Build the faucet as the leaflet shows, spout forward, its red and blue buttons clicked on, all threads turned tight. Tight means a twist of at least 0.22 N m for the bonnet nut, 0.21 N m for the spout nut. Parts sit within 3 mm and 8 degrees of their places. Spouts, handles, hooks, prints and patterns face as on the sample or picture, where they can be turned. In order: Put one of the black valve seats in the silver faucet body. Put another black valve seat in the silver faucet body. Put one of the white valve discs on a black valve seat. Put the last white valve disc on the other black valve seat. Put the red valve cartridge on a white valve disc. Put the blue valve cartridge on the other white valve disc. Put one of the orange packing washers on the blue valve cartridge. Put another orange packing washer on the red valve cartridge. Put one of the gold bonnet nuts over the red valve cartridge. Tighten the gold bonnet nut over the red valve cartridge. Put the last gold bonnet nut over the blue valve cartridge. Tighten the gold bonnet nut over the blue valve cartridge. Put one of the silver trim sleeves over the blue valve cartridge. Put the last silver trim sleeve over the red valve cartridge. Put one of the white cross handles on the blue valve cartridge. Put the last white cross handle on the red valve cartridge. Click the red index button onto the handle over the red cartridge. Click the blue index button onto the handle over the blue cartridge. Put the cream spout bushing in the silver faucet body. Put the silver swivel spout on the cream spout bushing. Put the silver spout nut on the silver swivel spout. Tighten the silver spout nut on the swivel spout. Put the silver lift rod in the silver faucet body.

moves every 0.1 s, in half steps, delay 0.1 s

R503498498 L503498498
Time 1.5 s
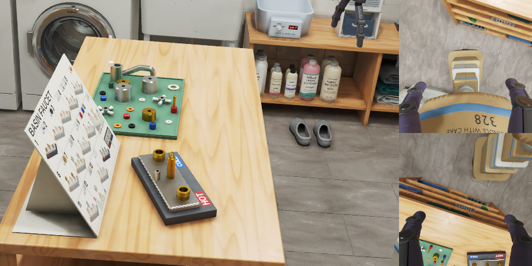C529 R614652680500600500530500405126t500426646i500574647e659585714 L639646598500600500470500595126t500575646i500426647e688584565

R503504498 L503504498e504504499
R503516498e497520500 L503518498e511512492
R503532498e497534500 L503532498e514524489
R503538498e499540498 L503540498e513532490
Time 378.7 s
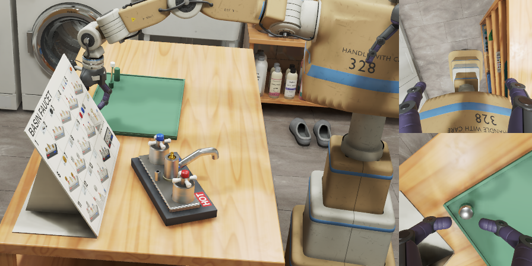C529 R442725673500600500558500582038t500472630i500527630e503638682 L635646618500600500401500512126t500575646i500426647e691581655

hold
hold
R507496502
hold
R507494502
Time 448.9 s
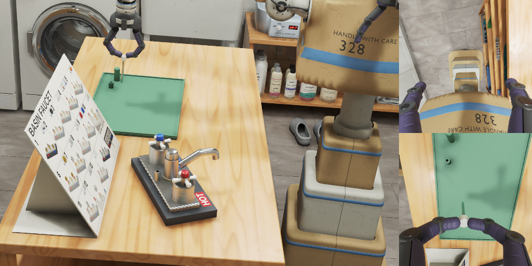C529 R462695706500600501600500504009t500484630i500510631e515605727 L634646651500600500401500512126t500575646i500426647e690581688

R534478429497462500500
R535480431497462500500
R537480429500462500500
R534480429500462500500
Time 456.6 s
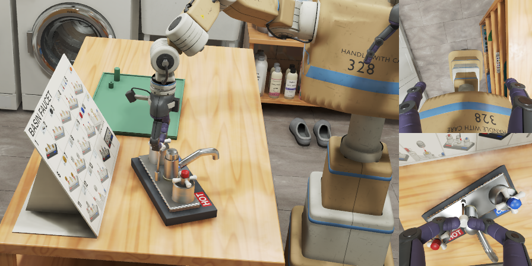C529 R494704597500600500519500598009t500484630i500510631e522621646 L633646617500600500401500512126t500575646i500426647e689581653

R500508500
R501508502
R502506503
R504496505
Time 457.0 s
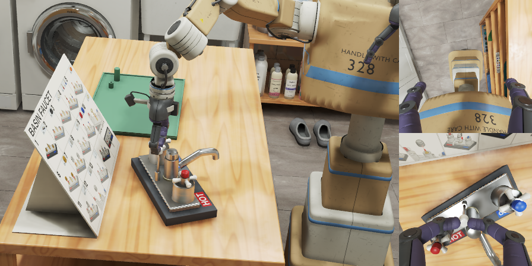C529 R494706596500600499519501598009t500485630i500510630e522622645 L633646617500600500401500512126t500575646i500426647e689581653

hold
hold
hold
hold
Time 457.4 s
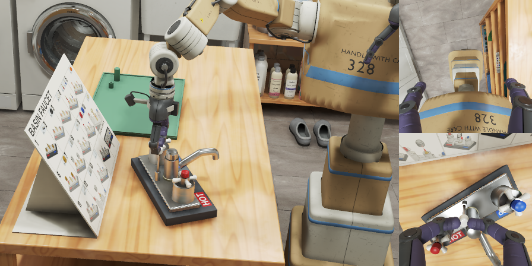C529 R494706596500600500519500598009t500485630i500510631e522622645 L633646616500600500401500512126t500575646i500426647e689581653

hold
R504498502
R504502502
R502508503
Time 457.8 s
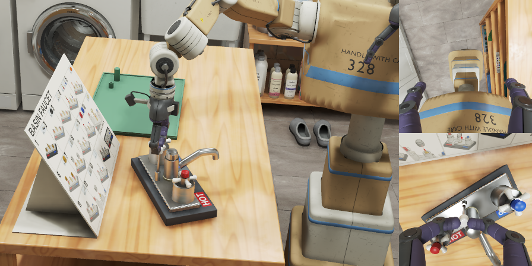C529 R494706596500600499519501598009t500485630i500510630e522622645 L633646617500600500401500512126t500575646i500426647e689581653

R502512503
R502496503
hold
hold
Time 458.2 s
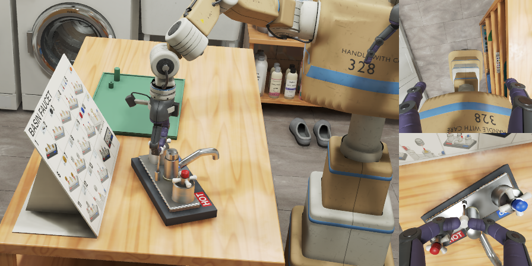C529 R494706596500600499519501598009t500485630i500511630e522622645 L633646616500600500401500512126t500575646i500426647e689581653

hold
hold
hold
Rt500504498i500493497
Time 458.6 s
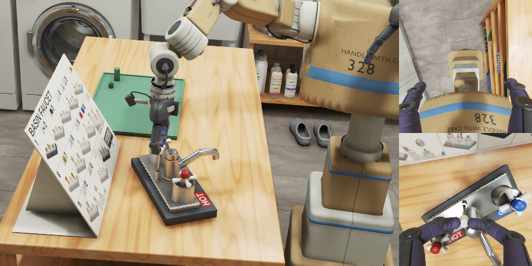C529 R494706596500600499519501598009t500485630i500510630e522622645 L633646617500600500401500512126t500575646i500426647e689581653

R502496503500496500500t500500499i500499500
Rt500498500i500502500
R502496503500496500500t500495500i500505500
R504496502500494500500t500491500i500511500
R504496502t500495500
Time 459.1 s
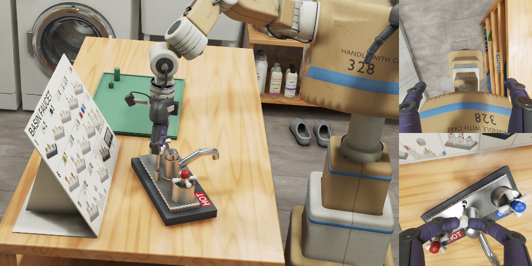C529 R494706596500600500516500599015t500481630i500513631e522622645 L633646617500600500401500512126t500575646i500426647e689581653

Ri500506500
Rt500501500
hold
hold
R502476503t500495500i500506500
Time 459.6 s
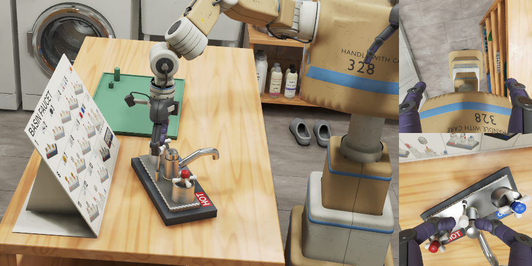C529 R494706596500600500515500599026t500478630i500521631e522622645 L633646617500600500401500512126t500575646i500426647e689581654

R502454503t500490500i500510500
R504430502
R505418504
R504426505
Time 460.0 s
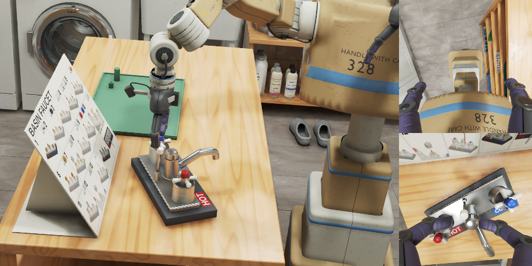C529 R494693596500600499515501599045t500469630i500530631e526615645 L633646617500600500401500512126t500575646i500426647e689581654

R502444503501498502500e525504473
R502470503e515516474
R505492504500500500500
hold
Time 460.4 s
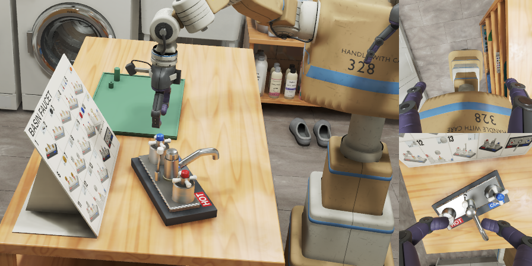C529 R494686596500600499514501599046t500468630i500531631e528615642 L633646616500600500401500512126t500575646i500426647e689581653

hold
hold
hold
hold
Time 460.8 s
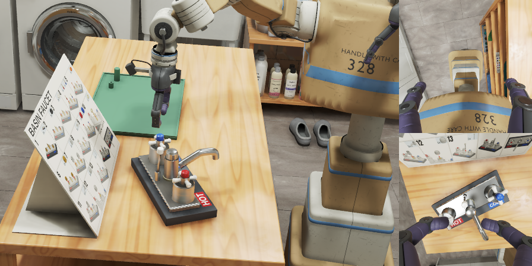C529 R494686596500600499514501599046t500468630i500531631e528615643 L633646617500600500401500512126t500575646i500426647e689581653

hold
hold
hold
hold
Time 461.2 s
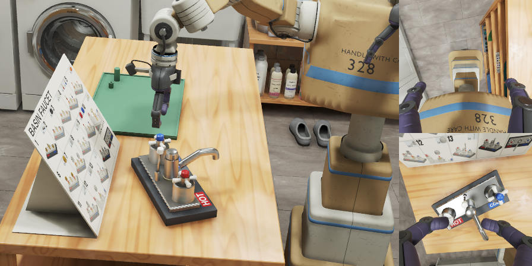C529 R494686596500600499514501599046t500468630i500531631e528615642 L633646617500600500401500512126t500575646i500426647e689581653

hold
hold
hold
hold
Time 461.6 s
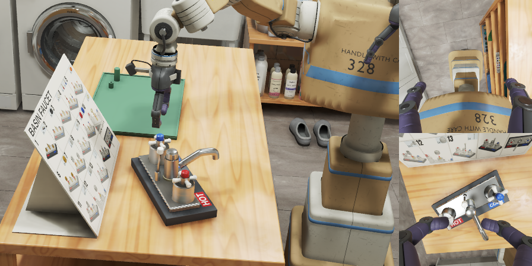C529 R494686596500600499514501599046t500468630i500531631e528615643 L633646617500600500401500512126t500575646i500426647e689581653

done
